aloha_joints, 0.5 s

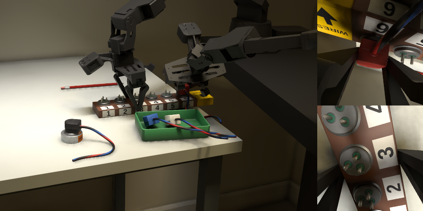R joints 34 51 64 4 72 25, 486 -172 19, -13 -1 -99, -13 99 1, 60. L joints 62 66 42 34 30 -42, 354 -198 47, 8 -75 -65, 99 15 -4, 27. Camera 698 931 451, -23 -90 -36, -97 23 3
[1.077, 1.146, 0.728, 0.599, 0.526, -0.735, 0.42, 0.587, 0.882, 1.116, 0.064, 1.258, 0.431, 0.91]

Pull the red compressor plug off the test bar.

[1.097, 1.145, 0.727, 0.487, 0.494, -0.697, 0.35, 0.585, 0.883, 1.116, 0.063, 1.258, 0.421, 0.83]
